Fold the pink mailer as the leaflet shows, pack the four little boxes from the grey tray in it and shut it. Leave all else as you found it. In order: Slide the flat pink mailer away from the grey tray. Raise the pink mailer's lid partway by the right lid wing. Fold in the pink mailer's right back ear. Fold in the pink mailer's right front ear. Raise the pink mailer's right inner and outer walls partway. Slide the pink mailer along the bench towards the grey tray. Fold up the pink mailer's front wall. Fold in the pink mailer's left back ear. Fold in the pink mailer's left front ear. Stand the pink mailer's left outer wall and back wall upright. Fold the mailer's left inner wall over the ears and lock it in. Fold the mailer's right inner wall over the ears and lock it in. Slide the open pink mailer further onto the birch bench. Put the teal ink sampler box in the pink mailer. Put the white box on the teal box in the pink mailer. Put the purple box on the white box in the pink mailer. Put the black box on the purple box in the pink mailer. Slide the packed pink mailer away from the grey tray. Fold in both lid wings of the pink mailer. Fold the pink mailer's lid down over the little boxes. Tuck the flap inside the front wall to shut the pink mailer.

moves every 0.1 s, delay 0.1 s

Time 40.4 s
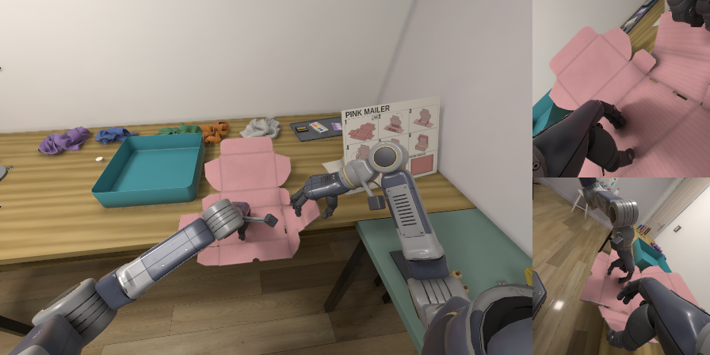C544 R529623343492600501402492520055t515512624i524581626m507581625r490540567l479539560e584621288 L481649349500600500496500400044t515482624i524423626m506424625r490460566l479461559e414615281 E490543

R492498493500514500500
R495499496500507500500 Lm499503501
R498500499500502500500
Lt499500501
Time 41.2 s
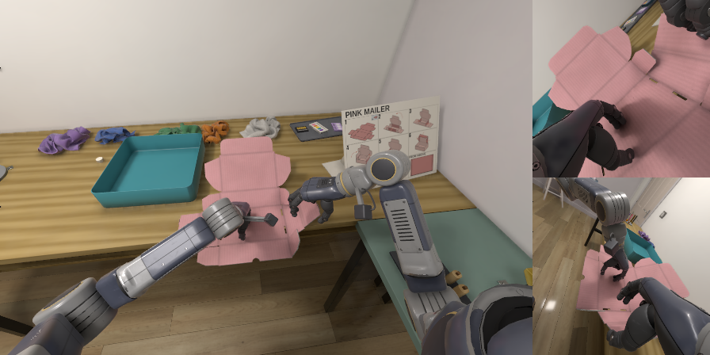C544 R527622341493600503407493536055t515512624i524581626m507581625r490540567l479539560e581624284 L481649349500600499496499400043t515482625i524423625m506424625r490460566l479461559e414615281 E490543

Re525485500 Lt500501500
Re530480499 Lt500501499
Re530476499 Li500502500m500503500
Re530473499
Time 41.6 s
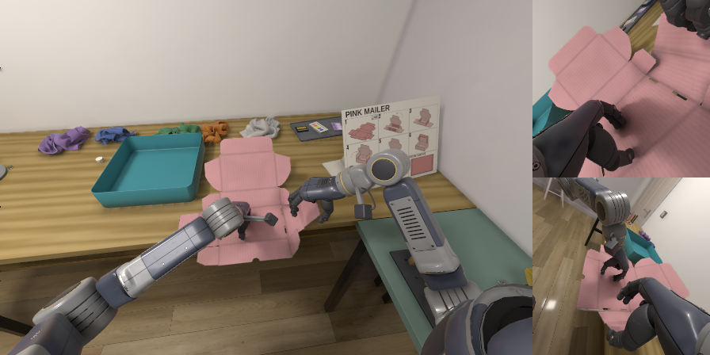C544 R527622341493600503407493536055t515512624i524581626m507581625r490540567l479539560e590619283 L481649349500600500496500400044t515482624i524423625m506424625r490460566l479461559e414615281 E490543

Re529470500 Li499502500
Re528467500
R499499500e525464501 Lm500503501
Re523462501
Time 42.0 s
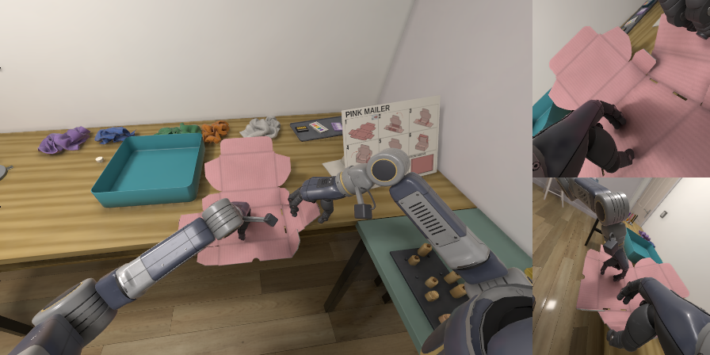C544 R527622341493600502407493536055t515512624i524581626m507581625r490540567l479539560e603606283 L481649349501600500496500400044t515483624i524423625m506424625r490460566l479461559e414615281 E490543

R498500499e521460501
Re517459502
Re514459502
Re510463502 Lm501502501
